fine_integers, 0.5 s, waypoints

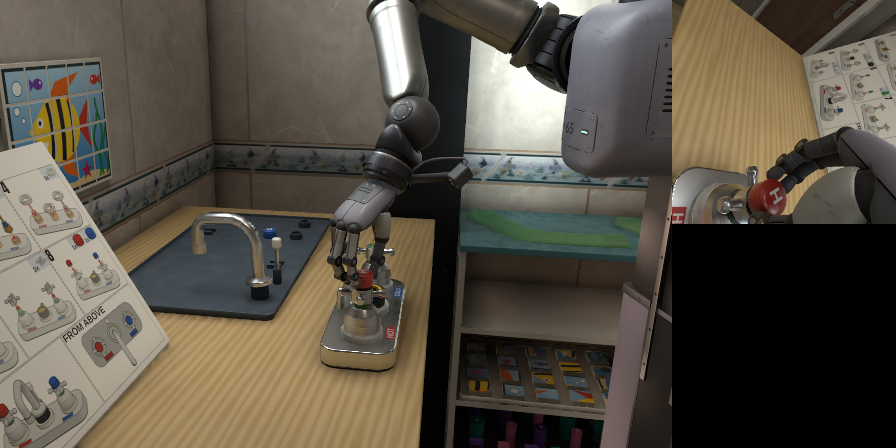R 421 65 111, 0 0 -100, 82 58 0, 24, tips 13 21 104, 20 58 105, 6 58 105, -9 34 55. Base. Camera 544 784 396, -12 -95 -29, -99 12 1
42104,6527,11056,-14436,-27882,-23,2443,1265,2090,10436,1983,5774,10532,554,5812,10484,-874,3352,5526,0,0,0

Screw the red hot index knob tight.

41888,6444,11126,-21086,-23251,-37,465,1355,3751,10050,1904,4964,10364,455,5027,10302,-874,3352,5226,11,4,0
